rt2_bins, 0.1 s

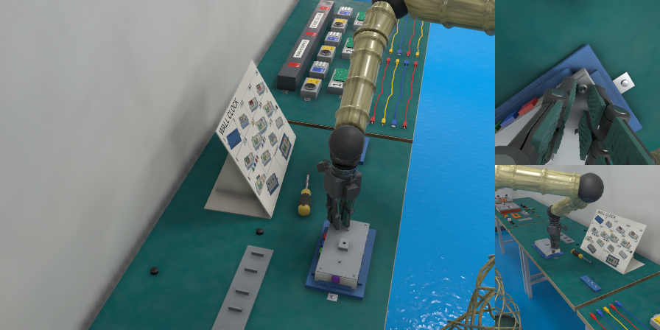R 548 -82 64, -1 1 -100, -81 -59 0, 16. Base. Camera 480 1161 1105, 20 -79 -58, -97 -25 0

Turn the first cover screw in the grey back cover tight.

0 126 126 128 129 128 168 219 128 128 128
